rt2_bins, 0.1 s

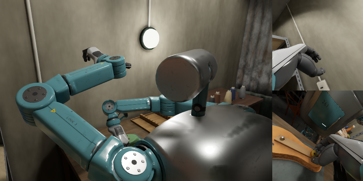R 413 58 74, 0 0 -100, -99 11 0, 16, tips 15 29 124, 24 64 126, 7 57 126. L 589 111 470, 84 -1 -55, -53 -24 -81, 31, tips 15 -24 125, 24 -70 125, 6 -70 125. Base. Camera -218 432 614, 78 -55 -30, -58 -82 0

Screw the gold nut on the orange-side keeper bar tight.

0 128 128 128 127 127 84 255 128 134 126 127 125 127 128 125 127 128 128 128 128 128 128 171 128 128 128 128 128 128 128 128 128 128 128 128
